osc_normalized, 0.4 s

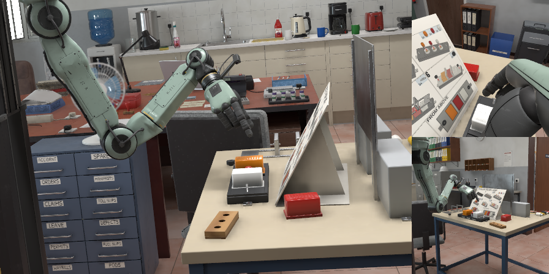R 613 29 179, 52 0 -86, -2 -100 -1, 72, tips 19 -6 149, 19 118 150, 8 52 89, -13 49 79. Base. Camera 656 -1916 557, -8 98 -20, 99 7 -9

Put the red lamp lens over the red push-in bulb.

[0.105, -0.490, 0.013, 0.005, 0.022, 0.174, -0.25, 0.000, 0.000, 0.000, 0.000, 0.000, 0.000, 0.000, 0.000, 0.000, 0.000, 0.000, 0.000, 0.000, 0.000, 0.000]
